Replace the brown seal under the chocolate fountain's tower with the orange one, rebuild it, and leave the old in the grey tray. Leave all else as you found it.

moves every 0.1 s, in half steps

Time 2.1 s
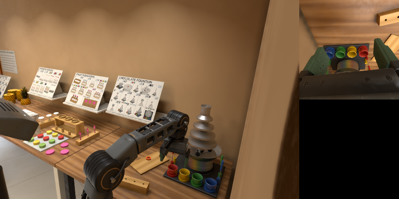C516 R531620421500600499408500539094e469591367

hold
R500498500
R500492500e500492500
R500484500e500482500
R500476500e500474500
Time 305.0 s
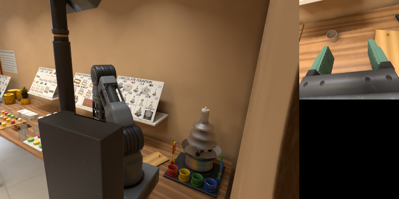C516 R460635511549536579586496448073e449533456

R374546499501464503500
R372546498501464503500
R372546498501464504500
R372548496501462504500
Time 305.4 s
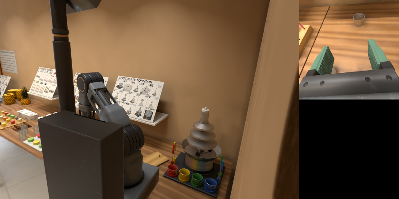C516 R437643510530536588595498469073e434543455

R377548495503462503500
R380548497503462503500
R401546499501466503500
R427542504502472501500
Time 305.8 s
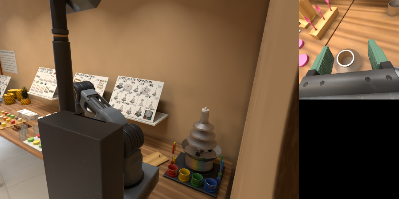C516 R411654509504535594600499496073e424553453

R460542512502484501500
R484540516499492502500
R498526512
R501510504
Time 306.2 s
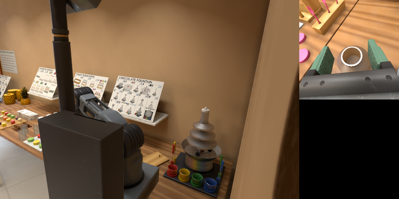C516 R407661512498534594600500502073e421561455

hold
hold
R500512506
R500524513
R499530515
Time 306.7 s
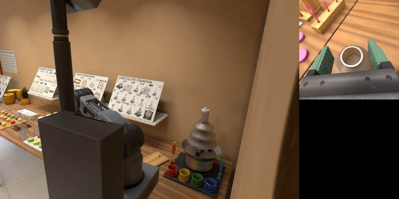C516 R407663513498534594600500502073e421563457

R497526514
R499516508
hold
hold
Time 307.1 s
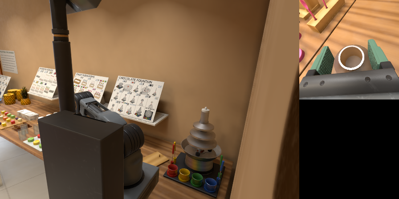C516 R407667515498534594600500502073e421567458

R501500498500500500471
R500500500
hold
hold
hold
